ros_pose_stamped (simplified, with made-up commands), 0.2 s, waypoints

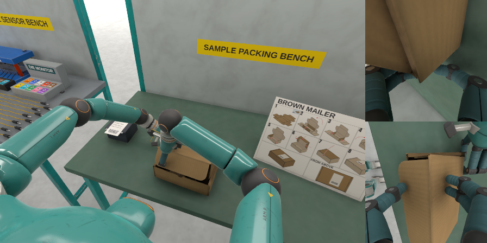R 471 60 144, 20 17 -96, 98 -1 20, 67, tips 0 -43 142, 12 41 142, -12 41 142. L 625 82 39, 18 -71 -68, 21 71 -68, 21, tips 0 20 129, 12 -19 130, -12 -19 131. Base. Camera 22 -185 752, 70 29 -65, 37 -93 -1
right_pose: {position: {x: 0.4706, y: 0.0597, z: 0.1436}, orientation: {x: 0.697, y: 0.704, z: 0.134, w: 0.011}}
right_gripper: {position: 0.0672}
right_thumb: {thumb_x: 0.0000, thumb_y: -0.0431, thumb_z: 0.1415}
right_index: {index_x: 0.0115, index_y: 0.0411, index_z: 0.1423}
right_middle: {middle_x: -0.0115, middle_y: 0.0414, middle_z: 0.1424}
left_pose: {position: {x: 0.6249, y: 0.0818, z: 0.0387}, orientation: {x: 0.060, y: 0.915, z: -0.379, w: 0.126}}
left_gripper: {position: 0.0214}
left_thumb: {thumb_x: 0.0000, thumb_y: 0.0198, thumb_z: 0.1295}
left_index: {index_x: 0.0115, index_y: -0.0185, index_z: 0.1305}
left_middle: {middle_x: -0.0115, middle_y: -0.0189, middle_z: 0.1309}
base: {forward: 0.0000, left: 0.0000, turn_left: 0.000}

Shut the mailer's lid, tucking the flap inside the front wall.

right_pose: {position: {x: 0.4979, y: 0.0587, z: 0.1301}, orientation: {x: 0.702, y: 0.704, z: 0.108, w: -0.019}}
right_gripper: {position: 0.0530}
right_thumb: {thumb_x: 0.0000, thumb_y: -0.0402, thumb_z: 0.1416}
right_index: {index_x: 0.0115, index_y: 0.0404, index_z: 0.1421}
right_middle: {middle_x: -0.0115, middle_y: 0.0408, middle_z: 0.1425}
left_pose: {position: {x: 0.6251, y: 0.0818, z: 0.0383}, orientation: {x: 0.066, y: 0.914, z: -0.380, w: 0.127}}
left_gripper: {position: 0.0219}
left_thumb: {thumb_x: 0.0000, thumb_y: 0.0203, thumb_z: 0.1298}
left_index: {index_x: 0.0115, index_y: -0.0179, index_z: 0.1304}
left_middle: {middle_x: -0.0115, middle_y: -0.0188, middle_z: 0.1310}
base: {forward: 0.0004, left: 0.0002, turn_left: 0.000}
